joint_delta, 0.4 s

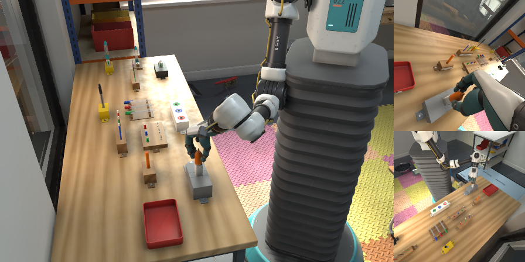R joints 15 -1 92 -42 -113 94, 413 -362 125, 0 -1 -100, -32 -95 0, 18, tips 15 28 125, 24 61 126, 7 61 126, -10 40 66, -22 39 59. Torso joints 447. Base. Camera 1201 -44 804, -76 -31 -57, -37 93 -1

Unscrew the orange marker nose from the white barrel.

R500500501501500496483t501515496i498493498m499496498r500501497l501500498 B500500500
